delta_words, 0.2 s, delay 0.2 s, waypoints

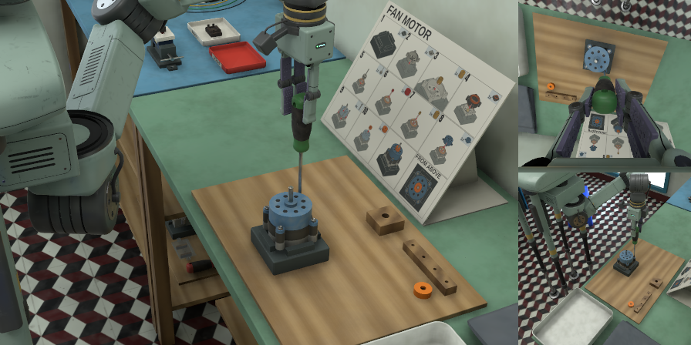R 68 589 1079, 0 100 0, -54 0 84, 31. Base. Camera 864, 0 55 83, 100 0 0

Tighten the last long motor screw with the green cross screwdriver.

R left 1 down 2 away 2 cw 43 close 9 B500500500
